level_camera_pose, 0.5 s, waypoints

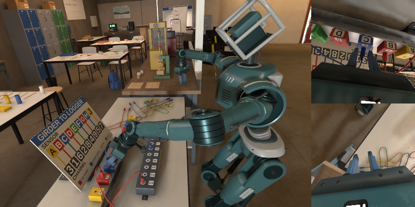R 170 452 1292, 8 99 -7, -73 1 -68, 29. L -231 550 627, -64 77 8, -12 0 -99, 29. Base. Camera 672, -3 42 91, 100 6 0
R542613573508599493427501432029 L442638407436577508488500401029 B500500500

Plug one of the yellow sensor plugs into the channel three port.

R531622578533593487461501408029 L453615404438578506491500400029
